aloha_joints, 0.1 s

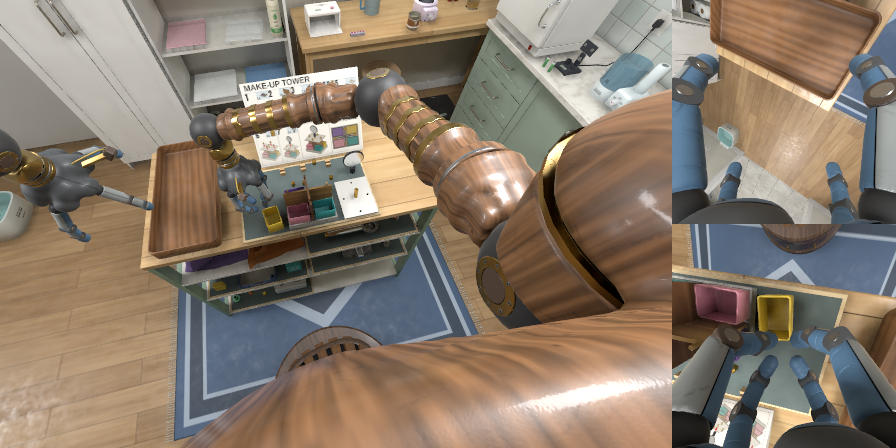R joints 15 74 -101 80 81 -88 26, 624 7 972, -15 -15 -98, 72 66 -21, 30, tips 0 -25 179, 25 0 179, 0 24 179, -24 0 179. L joints 68 70 -86 119 56 -89 101, 664 352 1161, 40 3 -91, -52 -81 -26, 195, tips 0 110 179, 110 0 179, 0 -110 179, -110 0 179. Torso joints 499. Camera 63 -23 1729, 44 -19 -88, -40 -91 0
[1.195, 1.215, -1.495, 2.085, 0.971, -1.556, 1.767, 1.00, 0.000, 0.110, 0.179, 0.110, 0.000, 0.179, 0.000, -0.110, 0.179, -0.110, 0.000, 0.179, 0.256, 1.284, -1.768, 1.399, 1.411, -1.534, 0.449, 0.15, 0.000, -0.025, 0.179, 0.025, 0.000, 0.179, 0.000, 0.024, 0.179, -0.024, 0.000, 0.179, 0.499]

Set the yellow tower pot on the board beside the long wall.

[1.195, 1.214, -1.495, 2.084, 0.972, -1.556, 1.766, 1.00, 0.000, 0.110, 0.179, 0.110, 0.000, 0.179, 0.000, -0.110, 0.179, -0.110, 0.000, 0.179, 0.256, 1.278, -1.772, 1.396, 1.404, -1.528, 0.445, 0.15, 0.000, -0.025, 0.179, 0.025, -0.001, 0.179, 0.000, 0.024, 0.179, -0.025, 0.000, 0.179, 0.499]
